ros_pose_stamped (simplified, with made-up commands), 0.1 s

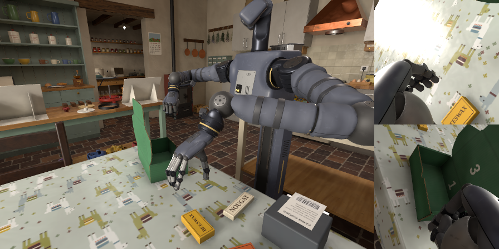R 403 -191 165, 0 0 -100, 54 84 0, 0, tips 21 44 80, 18 47 124, 6 43 75, -10 40 66, -22 39 60. L 524 310 130, -2 17 -98, -100 8 3, 76, tips 15 -1 124, 21 -92 125, 4 -92 125, -13 -93 122, -27 -93 108. Base. Camera 699 728 433, -35 -88 -30, -93 38 -1
right_pose: {position: {x: 0.4027, y: -0.1906, z: 0.1650}, orientation: {x: 0.279, y: 0.960, z: 0.001, w: 0.001}}
right_gripper: {position: 0.0000}
right_thumb: {thumb_x: 0.0214, thumb_y: 0.0436, thumb_z: 0.0805}
right_index: {index_x: 0.0177, index_y: 0.0473, index_z: 0.1244}
right_middle: {middle_x: 0.0058, middle_y: 0.0432, middle_z: 0.0745}
right_ring: {ring_x: -0.0099, ring_y: 0.0402, ring_z: 0.0662}
right_little: {little_x: -0.0222, little_y: 0.0386, little_z: 0.0601}
left_pose: {position: {x: 0.5238, y: 0.3100, z: 0.1299}, orientation: {x: -0.673, y: 0.734, z: 0.070, w: 0.052}}
left_gripper: {position: 0.0755}
left_thumb: {thumb_x: 0.0151, thumb_y: -0.0015, thumb_z: 0.1244}
left_index: {index_x: 0.0213, index_y: -0.0919, index_z: 0.1254}
left_middle: {middle_x: 0.0042, middle_y: -0.0920, middle_z: 0.1253}
left_ring: {ring_x: -0.0127, ring_y: -0.0928, ring_z: 0.1216}
left_little: {little_x: -0.0274, little_y: -0.0934, little_z: 0.1077}
base: {forward: 0.0000, left: 0.0000, turn_left: 0.000}

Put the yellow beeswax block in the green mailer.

right_pose: {position: {x: 0.4029, y: -0.1908, z: 0.1648}, orientation: {x: 0.279, y: 0.960, z: 0.001, w: 0.001}}
right_thumb: {thumb_x: 0.0214, thumb_y: 0.0437, thumb_z: 0.0805}
right_index: {index_x: 0.0174, index_y: 0.0477, index_z: 0.1242}
right_middle: {middle_x: 0.0067, middle_y: 0.0436, middle_z: 0.0747}
right_ring: {ring_x: -0.0099, ring_y: 0.0402, ring_z: 0.0663}
right_little: {little_x: -0.0217, little_y: 0.0385, little_z: 0.0609}
left_pose: {position: {x: 0.5259, y: 0.3292, z: 0.1278}, orientation: {x: -0.729, y: 0.678, z: 0.079, w: 0.059}}
left_gripper: {position: 0.0756}
left_index: {index_x: 0.0213, index_y: -0.0917, index_z: 0.1253}
left_middle: {middle_x: 0.0042, middle_y: -0.0917, middle_z: 0.1253}
left_ring: {ring_x: -0.0126, ring_y: -0.0930, ring_z: 0.1216}
left_little: {little_x: -0.0275, little_y: -0.0943, little_z: 0.1076}
